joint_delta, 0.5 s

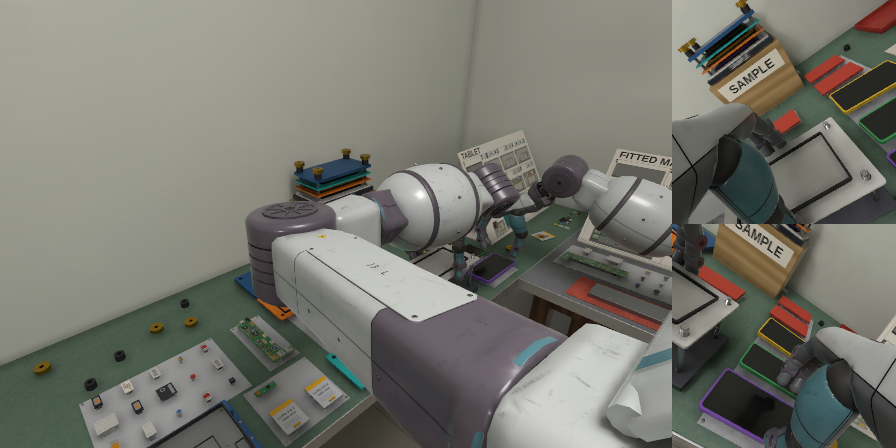R joints 16 56 20 113 56 -74 9, 593 -554 925, -1 0 -100, 100 1 -1, 58, tips 22 19 153, 34 97 154, 9 98 154. L joints 107 -4 -94 93 -134 92 -82, 628 -321 957, 1 0 -100, -100 0 -1, 103, tips 22 4 154, 33 -120 155, 9 -120 154. Torso joints 468. Base. Camera 151 390 1466, 69 -58 -44, -65 -76 -3

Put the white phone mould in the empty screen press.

R499499500500499501500501t500500500i500500500m500500500 L440501497484441492489486t500484502i499509501m500508500 B500500500
